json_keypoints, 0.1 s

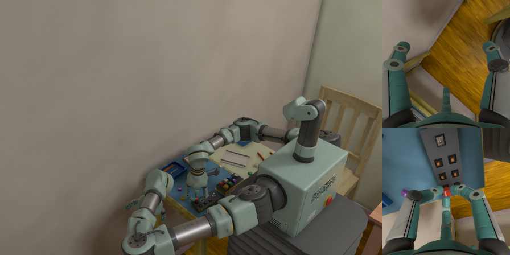R 408 93 50, 1 -2 -100, -63 78 -3, 15, tips 0 -15 146, 15 8 146, -13 7 146. L 418 369 105, 30 12 -95, -32 -92 -21, 142, tips 0 82 147, 71 -41 147, -71 -41 147. Base. Camera -406 955 1211, 58 -59 -56, -70 -72 2
{"right": {"points": [406.5, 95.4, 169.9, 419.1, 79.3, 50.4, 397.1, 106.3, 49.5], "thumb": [0.0, -15.4, 146.3], "index": [14.6, 7.8, 146.3], "middle": [-12.5, 7.0, 146.1]}, "left": {"points": [383.0, 354.9, 218.4, 392.6, 294.1, 87.3, 444.2, 443.8, 121.9], "thumb": [0.0, 82.0, 146.6], "index": [71.1, -41.0, 146.5], "middle": [-71.1, -41.0, 146.5]}, "base": [0.0, 0.0, 0.000]}

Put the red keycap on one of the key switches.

{"right": {"points": [409.2, 94.2, 166.6, 416.1, 83.8, 46.8, 403.2, 99.4, 46.4], "thumb": [0.0, -9.5, 143.6], "index": [9.2, 3.2, 143.2], "middle": [-6.6, 3.7, 142.9]}, "left": {"points": [383.0, 354.5, 218.5, 392.6, 293.8, 87.3, 444.2, 443.5, 122.1]}, "base": [0.1, 0.0, 0.000]}
